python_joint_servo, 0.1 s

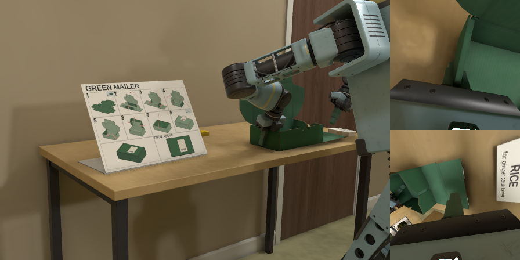R joints 97 60 -101 92 114 -55 19, 481 -284 74, 0 50 -86, 0 -86 -50, 0. L joints 83 34 -94 106 42 -72 82, 488 124 22, 40 -4 -92, 0 -100 4, 9. Torso joints 470. Base. Camera -762 1293 379, 82 -55 -18, -56 -83 1
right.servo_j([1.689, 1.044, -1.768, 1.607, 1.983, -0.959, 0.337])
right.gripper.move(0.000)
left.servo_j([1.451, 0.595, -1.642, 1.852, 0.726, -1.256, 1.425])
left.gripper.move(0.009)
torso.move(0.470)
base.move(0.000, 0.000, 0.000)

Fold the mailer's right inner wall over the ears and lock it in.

right.servo_j([1.542, 1.050, -1.694, 1.447, 2.168, -0.967, 0.050])
left.servo_j([1.436, 0.611, -1.641, 1.859, 0.691, -1.220, 1.437])
left.gripper.move(0.000)
